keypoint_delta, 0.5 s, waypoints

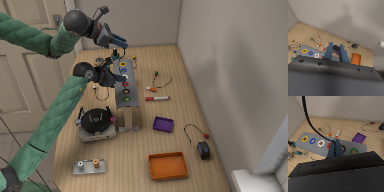R -87 828 935, 71 55 44, 55 -4 -83, 1. L -74 621 918, 78 58 25, 31 0 -95, 20. Base. Camera 1078, 1 71 71, 100 -1 0

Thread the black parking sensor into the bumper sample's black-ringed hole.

R500501499500498501495500508 L500499499495499519507498480 B500500500
